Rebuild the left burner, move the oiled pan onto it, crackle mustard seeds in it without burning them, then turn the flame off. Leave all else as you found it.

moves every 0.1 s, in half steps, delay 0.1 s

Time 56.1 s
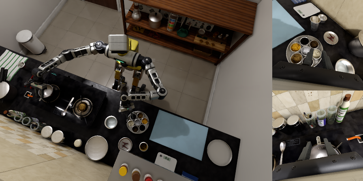C570 R296779335475570434407501536042e347765430 L489788292519571432404500472028e549757337

R491534478
R496528492
R498516498
hold
R500500500
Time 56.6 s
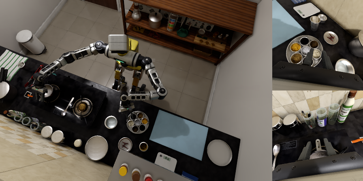C570 R294786331474570433407500536042e349767424 L489788292519571432404500472028e549757337

R500500500500500500460
R500500500500500500460
R500500500500500500460
R500500500500500500486
hold
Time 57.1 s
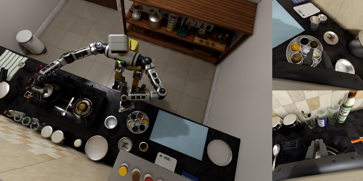C570 R295786331474570433407500536014e349767424 L489788291519571432404500472028e549757337

hold
hold
hold
R500484500
R500468500
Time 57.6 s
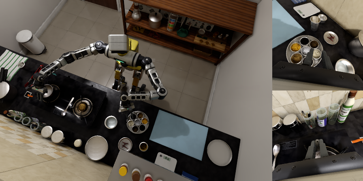C570 R294786331474570433407500536014e349767424 L489788291519571432404500472028e549757337

R504452500
R512448496
R539460484500496500500
R567478471500492500500
R583494467502492500500
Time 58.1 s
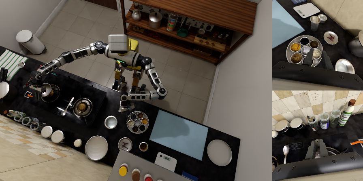C570 R300775329475570433406500534014e350762422 L489788291519571432404500472028e549757337

R587498465502492500500
R587500465500492500500
R587500465500490498500
R587500467500490498500
R587500465500492500500
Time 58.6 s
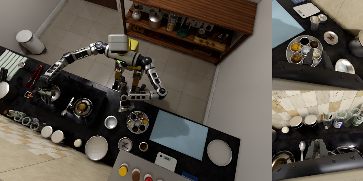C570 R323774320481570431404500527014e350765421 L489788291519571432404500472028e549757337

R589500465500492500500
R589500465500490500500
R587498467500490500500
R587498465502492498500e517494469
R587498465502492498500e519492467
